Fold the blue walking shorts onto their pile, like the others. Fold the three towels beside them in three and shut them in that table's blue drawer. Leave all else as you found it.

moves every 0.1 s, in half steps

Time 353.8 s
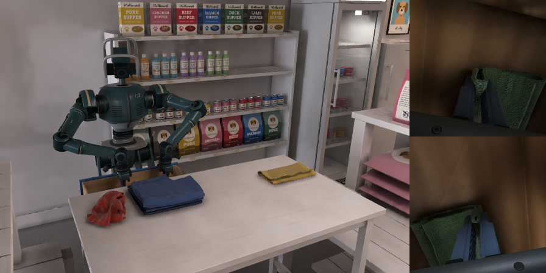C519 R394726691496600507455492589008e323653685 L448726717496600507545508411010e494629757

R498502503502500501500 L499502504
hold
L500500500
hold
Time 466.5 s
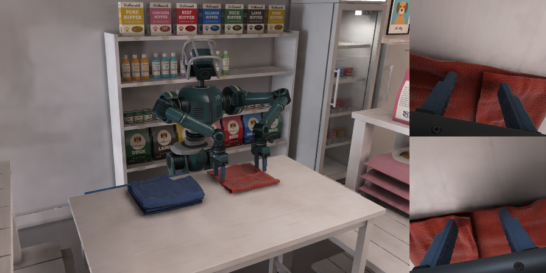C519 R521694671504600492455509589057e451607676 L576694698504600492545491411058e613610760

R477484545 L476484544503500502500
R477484545503500502494 L477484545505500503494
R479482547506500502500 L477484545506500502500
R479484547506500502495 L479484547506500502496
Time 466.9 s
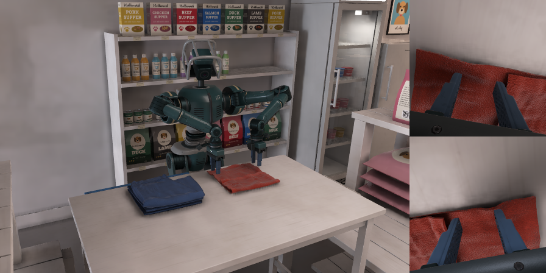C519 R517691681502600495455506589045e448604676 L572691708502600495545494411045e615607764

R479488547505500503500 L480488545
R479494547505500503500 L480494545505500503497
R480500542505500503500 L481500540505500503500
R482504536504500501496 L482504536505500503500e501496506
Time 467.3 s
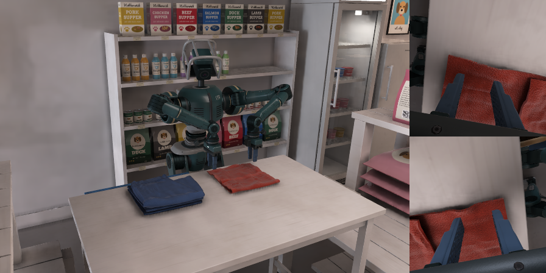C519 R513689690501600498455502589040e446602677 L568689717501600498545498411038e617606767

R486506527504500501500 L486506527
R492506519 L489504519
R496504509 L495504511502500501500
hold
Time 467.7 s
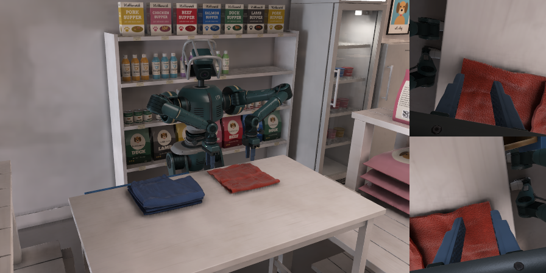C519 R511690694500600500455500589036e445602677 L566690722500600499545499411038e617606768

R499500502
hold
R500500500
R501504498 L500504500
R501510498 L500510500
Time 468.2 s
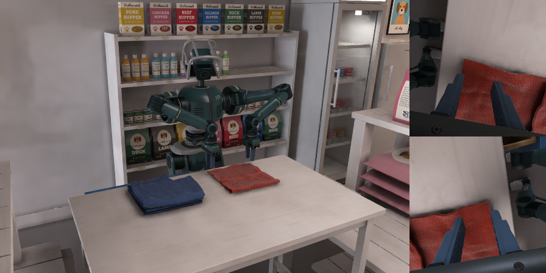C519 R511690694500600500455500589036e445603677 L566690722500600500545500411038e617606768

R502518501e514502500 L502518501
R502524501 L500524503
R504524501500500500500 L502526504
R503526500 L502524504
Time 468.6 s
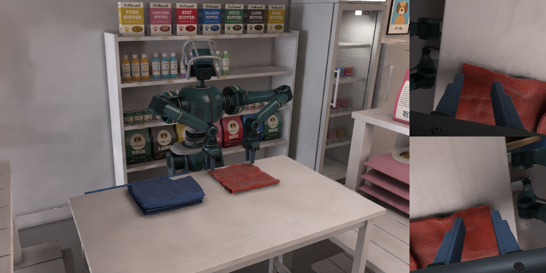C519 R511695695500600500455500589036e448604676 L566695722500600500545500411038e617608767

R503524500 L502524504
R503524500 L500524503
R503518500 L500520503
R503514500 L502514501
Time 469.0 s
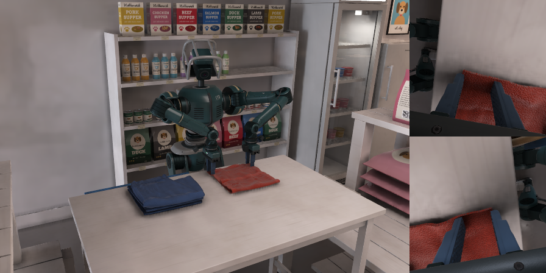C519 R512700694500600500455500589036e450607676 L566700723500600500545500411038e617611766

R502508501 L500508500500500500497
L500504500501500498496
hold
hold
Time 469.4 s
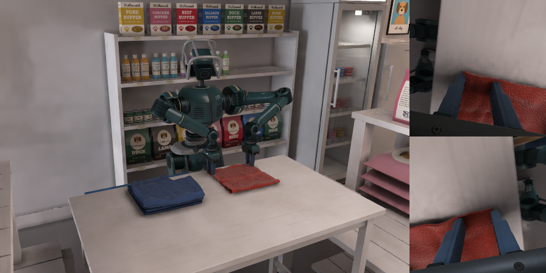C519 R512700694500600500455500589036e450607675 L566700723500600500545500411034e617611766

hold
hold
R500502500502500501496 L502504501500500500497
L503504500500500500496
R500504500
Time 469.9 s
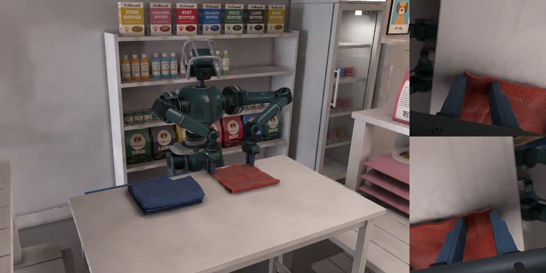C519 R512700694500600500455500589032e450607675 L566700723500600500545500411030e617611766

hold
R500504500500500500496 L500504500500500500497
L501504498
R500504500
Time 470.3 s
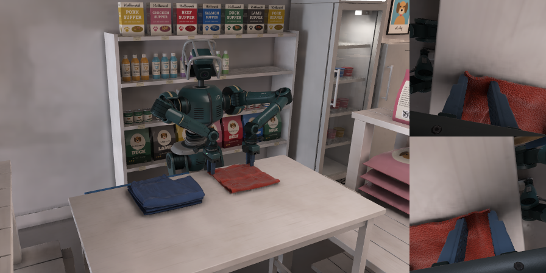C519 R512700694500600500455500589029e450607675 L566700723500600499545499410028e617611766

hold
R500504500502500501496 L503506500502500501497
R501504498
R501504498500500500497
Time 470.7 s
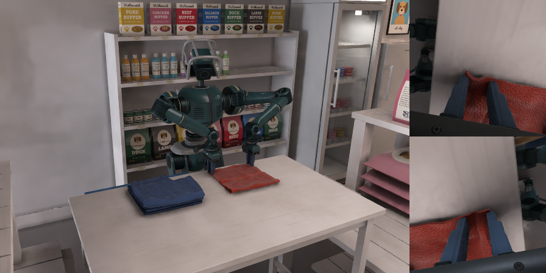C519 R512700694500600500455500590023e450607675 L566700723500600500545500410025e617612766

hold
hold
hold
R500504500502500501497 L501504498500500500495
hold
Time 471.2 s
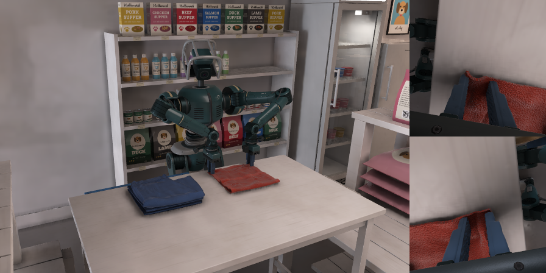C519 R513700694500600499455501589021e450607675 L566700723500600500545500410025e617612766

hold
hold
hold
hold
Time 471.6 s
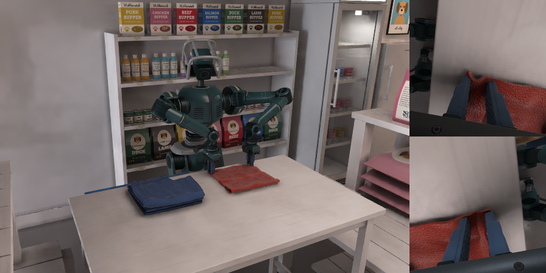C519 R513700694500600500455500590021e450607675 L566700722500600499545500410021e617612766

R500504500500500500495 L503506500501500498495
hold
hold
hold
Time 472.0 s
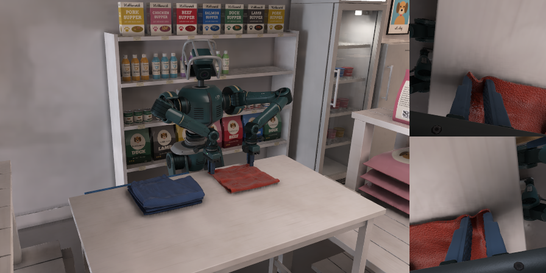C519 R513700694500600499455501590017e450607675 L566700722500600500545500410017e617611766

R498504499502500501495 L503506500500500500495
R500504497
hold
hold
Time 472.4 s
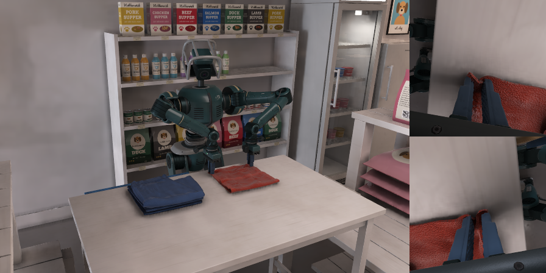C519 R513700694500600500455500589012e450607675 L566700722500600499545499410013e617611766

hold
R500504497500500500494 L502506501502500501494
R500504497500500500494 L500506500502500501494
R500504500
hold
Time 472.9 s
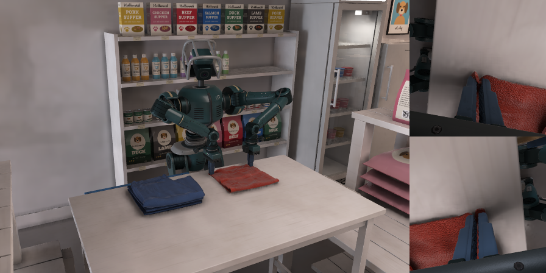C519 R513700694500600500455500589005e450608675 L567700722500600500545500411006e617612766

L502506501
L502506501500500500490
hold
hold
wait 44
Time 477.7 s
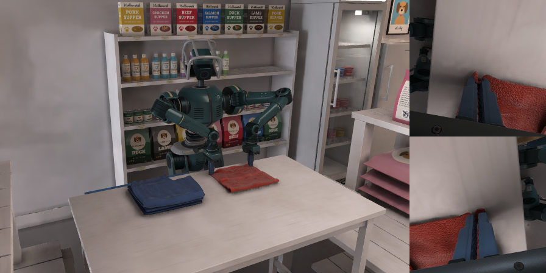C519 R513700694500600500455500589005e450608675 L567700722500600499545499411004e617612766

R500496497 L501498498
R501488496498500499500 L502488497501500498500
R504476491 L504476491498500499500
R507466487496500499500 L505466486497500498500e498474506
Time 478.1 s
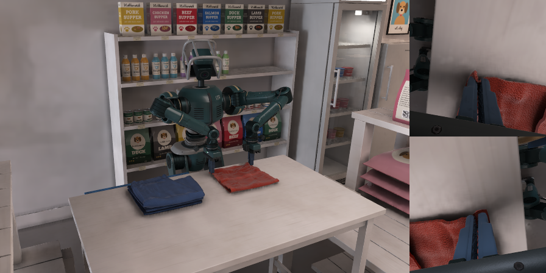C519 R513697692501600499455501589004e449606676 L567697721500600498545498411004e617610767

R508460481494500498500 L508460481495500497500
R511460478 L511460478495500497500
R514462473 L514462473498500499500
R516466470502500501500 L516464470503500502500
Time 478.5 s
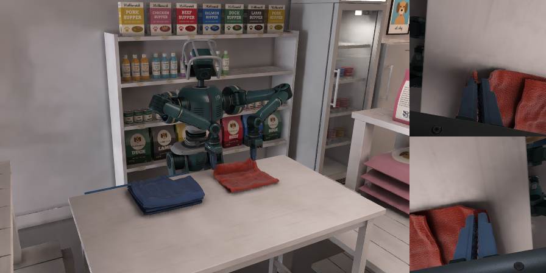C519 R516688687502600497455504589004e447602677 L569688716502600496545496411004e617606768

R517468466503500502500 L518468464505500503500
R520470462506500502500 L521470461506500502500
R522472459508500503500 L522472459506500502500
R523476457507500505500e519498501 L523476457508500503500
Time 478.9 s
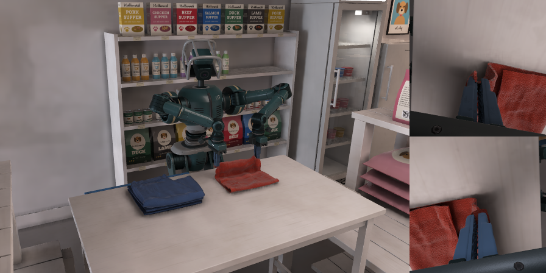C519 R519682679500600502455498589004e448602677 L574682707500600501545501410004e615605766

R524482456505500503500e522500501 L524482456508500503500
R524490456505500503500e523506499 L524490456508498503500
R521500456507500505500 L523498457507500505500
R522506459507500505500 L522506459507500505500
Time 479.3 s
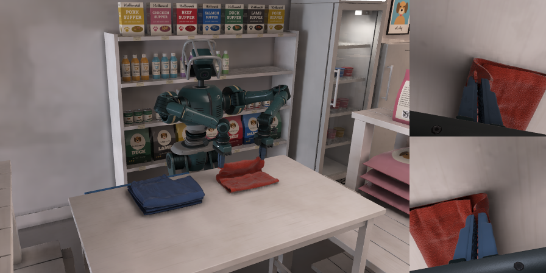C519 R524680670497600506455493589004e454603677 L578680698496600506544507411004e612606761

R523514457508500503500 L523516460508500503500
R521522456509500504500 L523522457509500504500
R520528458509500504500 L522528459509500504500
R522530459507500505500 L522530459509500504500
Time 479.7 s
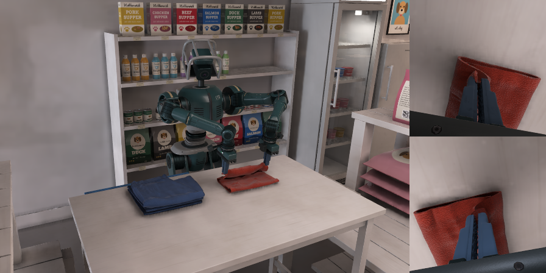C519 R528685662494599513456485588004e461610676 L583685689493599513544515412004e608612753

R520530462507500505500 L521530463508500503500
R517532466507500505500 L519530467508500503500
R515532472505500503500 L515530472506500502500
R512530477505500503500 L512530477506500502500
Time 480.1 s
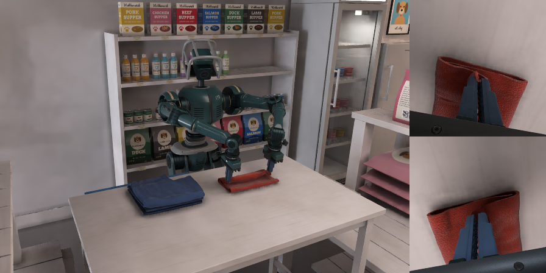C519 R532691655491598518456480588004e470618677 L586691682491598518544520412004e602619745

R510522483503500502500 L510524483
R507516487502500501500 L507518490503500502500
R502510494 L503508495
R500504497500500500500 L501504498
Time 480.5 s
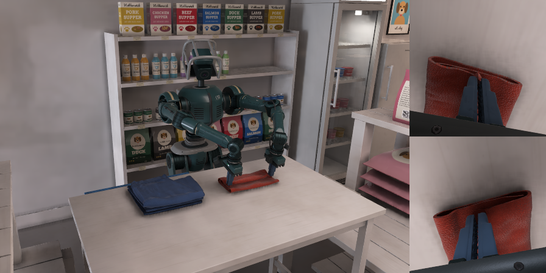C519 R533694653490597520456478587004e475622678 L587694680489597520544523413004e598623742

hold
hold
R500500500500500500524 L503500500498500499524
R501498498498500499538 L501498498498500499537
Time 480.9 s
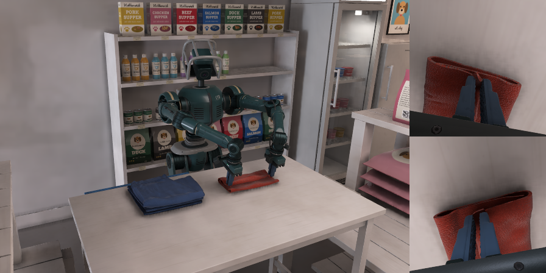C519 R533694653490597520456478587012e475622678 L588694680490598519544522413013e598623742

R502498497497500498500 L502496497497500498500
R502496497495500497535 L501496496497500498534
R502496497494500498500 L502498494495500497500
R502498494492500497526 L503498492493500495525
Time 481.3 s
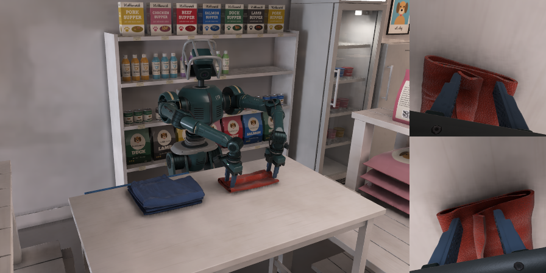C519 R533694652492598516456482588048e474621678 L588694679492598516544518412049e599622742

R503498492492500497500 L506498492491500496500
R504498491493500495516 L506498492491500496515
R506498492493500495500 L503498492492500497500
R505500493492500494500 L503498492493500495500
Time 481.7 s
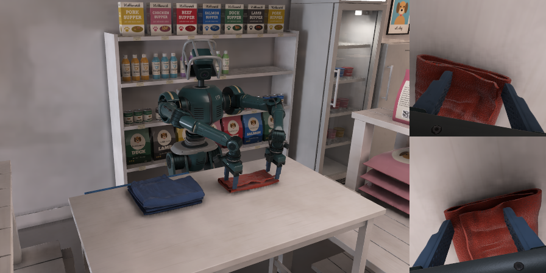C519 R534693650495599511455488589069e472620677 L589693677495599510545512411069e600621744

R503500495 L503500492495500497500
R501500496496500499500 L502500497496500499500
R501500498
R501500498498500499500 L500500500498500499500
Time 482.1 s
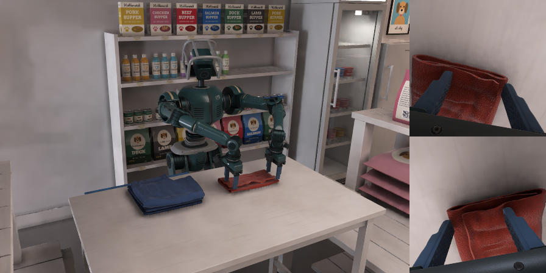C519 R535694649496600508455491589069e472619677 L589693677496600508545509411069e601620744

hold
R500500500
hold
R501500498500500500497 L501500498500500500497
R502502494498500499500 L503502492498500499497
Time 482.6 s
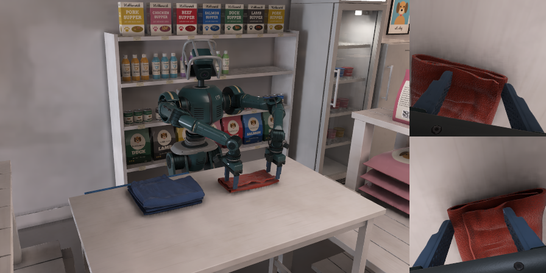C519 R535693649496600508455491589068e471619677 L589693677496600507545508411065e601620744

R507504487495500497495 L507504487497500498500
R511506478491500496500 L511506481492500497500
R514506473489500495497 L514506473489500495494
R519504467489500495500 L517504466487500493500
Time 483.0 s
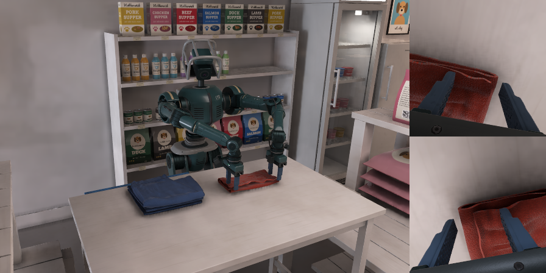C519 R537694645499600502455498589060e472620677 L591694673499600503545503411059e600621743

R520500462489500495497 L520500462487502493500
R519496467489500495500 L520494465487500493500
R514492473489500495500 L514490473489500495497
R510482483489500495500 L507482480491500496500e495484497
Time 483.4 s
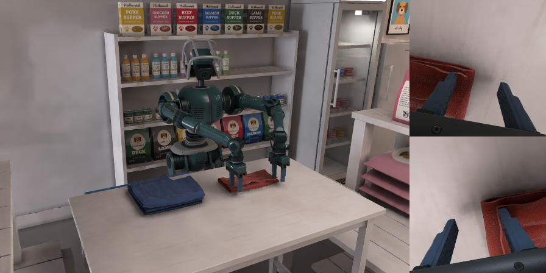C519 R540694638503600495455506589057e475621678 L595694666503600494545493411057e598622742

R507474487491500496500 L502474487493500495500
R503466492493500495500e493470500 L497466490493500495500
R502462497495500497500e490470500 L496464492493500495500
R501466498497500498500e489474502 L498466496494500498500
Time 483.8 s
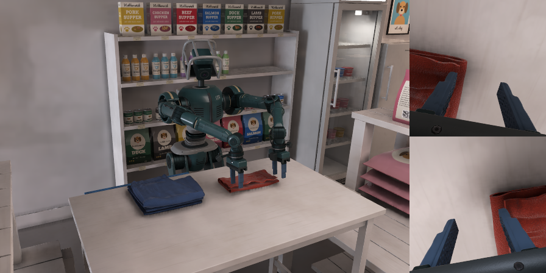C519 R541687636505599489456512589057e474616678 L594687663506599489545488411057e598617742

R500476500497500498500e494484498 L497476498
L498488499
R500496500
hold
